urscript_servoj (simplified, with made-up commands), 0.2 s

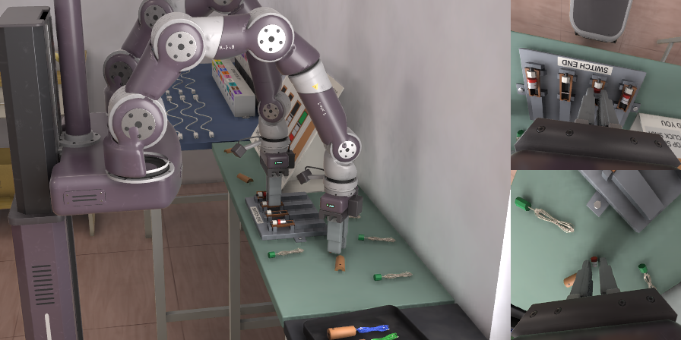R joints 0 31 44 77 0 28 38, 460 -188 22, 0 0 -100, 62 79 0, 17. L joints -26 34 23 108 1 15 26, 371 34 39, 0 0 -100, 0 100 0, 11. Torso joints 702. Base. Camera 34 -1517 722, 17 92 -36, 98 -18 0
right: servoj([-0.0024, 0.5359, 0.7726, 1.3510, 0.0065, 0.4840, 0.6646])
right: rq_move(208)
left: servoj([-0.4607, 0.5898, 0.4049, 1.8804, 0.0106, 0.2624, 0.4524])
left: rq_move(224)
set_torso([0.702])
set_base([0.000, 0.000, 0.0000])

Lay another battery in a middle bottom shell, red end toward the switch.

right: servoj([-0.0021, 0.5430, 0.7757, 1.3478, 0.0067, 0.4749, 0.6629])
left: servoj([-0.4607, 0.5860, 0.4054, 1.8836, 0.0069, 0.2624, 0.4559])
left: rq_move(184)
set_base([0.000, 0.000, 0.0001])
